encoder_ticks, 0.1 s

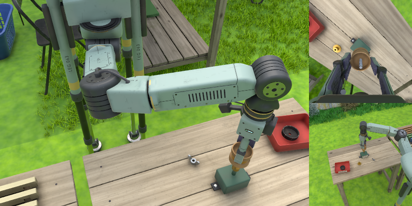R joints 12 107 -79 82 -74 103 -153, 705 283 173, 0 0 -100, 71 -70 0, 51. Torso joints 619. Base. Camera 1067 -59 808, -66 19 -72, 27 96 0
2190,3265,1148,2976,1201,3217,309,51,619,0,0,2048

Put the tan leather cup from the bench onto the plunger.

2190,3265,1148,2977,1200,3216,310,62,619,0,0,2048
